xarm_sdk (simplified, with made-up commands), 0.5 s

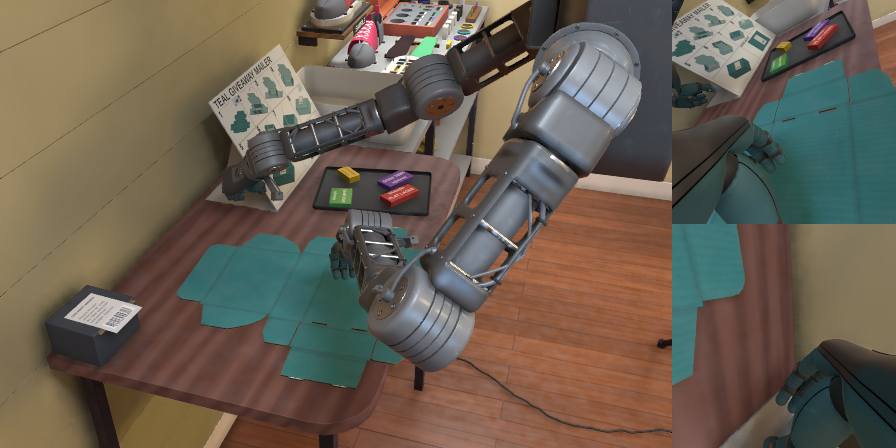R 708 -208 914, 3 -73 -68, 94 25 -22, 33, tips 15 23 124, 21 71 125, 4 71 126, -12 72 121. L 382 37 894, 0 -1 -100, -56 83 -1, 78, tips 15 0 124, 21 -93 125, 4 -93 125, -12 -94 122. Base. Camera 71 1099 1741, 26 -80 -54, -95 -30 -2
right.set_servo_cartesian([708.2, -208.4, 913.7, -161.8, 44.2, 117.8])
right.set_gripper_position(291)
right.move_thumb(15.3, 23.0, 124.1)
right.move_index(20.7, 70.6, 125.4)
right.move_middle(4.0, 71.2, 125.6)
right.move_ring(-12.4, 71.7, 121.4)
left.set_servo_cartesian([381.8, 36.6, 894.0, -179.5, -0.3, -145.9])
left.set_gripper_position(691)
left.move_thumb(15.1, -0.2, 124.4)
left.move_index(21.1, -93.4, 125.4)
left.move_middle(4.4, -93.1, 125.2)
left.move_ring(-12.4, -93.8, 121.8)
base.move(0.0, 0.0, 0.0)

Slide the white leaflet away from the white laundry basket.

right.set_servo_cartesian([707.6, -260.8, 914.4, -167.4, 43.0, 112.4])
right.set_gripper_position(210)
right.move_thumb(15.4, 28.4, 123.8)
right.move_index(20.7, 67.1, 124.5)
right.move_middle(4.0, 68.0, 124.7)
right.move_ring(-12.4, 67.7, 121.4)
left.set_servo_cartesian([381.8, 36.4, 894.1, -179.5, -0.3, -145.9])
left.move_thumb(15.2, -0.1, 124.3)
left.move_index(21.1, -93.5, 125.4)
left.move_ring(-12.5, -93.6, 121.8)
base.move(0.0, -0.1, 0.0)
